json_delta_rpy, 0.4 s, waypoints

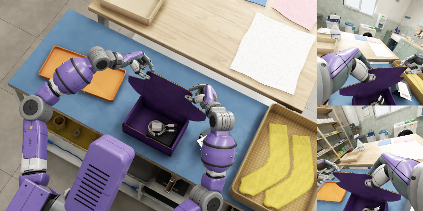R 704 -90 1075, 0 77 -64, 100 0 0, 9, tips 15 30 125, 15 64 126, 6 44 74, -10 41 66. L 704 85 1076, 0 -77 -64, -100 0 0, 10, tips 15 -29 125, 15 -64 126, 6 -44 74, -10 -40 66. Base. Camera -120 -275 2560, 43 16 -89, 47 -88 7

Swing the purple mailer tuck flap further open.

{"right": {"position": {"x": -0.8, "y": 0.4, "z": 1.0}, "rotation": {"roll": 0.0, "pitch": 0.0, "yaw": -0.1}, "grip": 0.00, "thumb": {"thumb_x": 0.1, "thumb_y": 8.5, "thumb_z": 0.1}, "index": {"index_x": 0.6, "index_y": -9.3, "index_z": 0.1}, "middle": {"middle_x": -0.1, "middle_y": -0.1, "middle_z": -0.8}, "ring": {"ring_x": 0.0, "ring_y": -0.2, "ring_z": 0.3}}, "left": {"grip": 0.00, "thumb": {"thumb_x": 0.1, "thumb_y": -10.7, "thumb_z": 0.1}, "index": {"index_x": 1.6, "index_y": 10.0, "index_z": 0.1}, "middle": {"middle_x": -0.1, "middle_y": -0.5, "middle_z": 0.1}, "ring": {"ring_x": -0.5, "ring_y": 0.0, "ring_z": 0.0}}, "base": {"forward": 0.0, "left": 0.1, "turn_left": 0.0}}
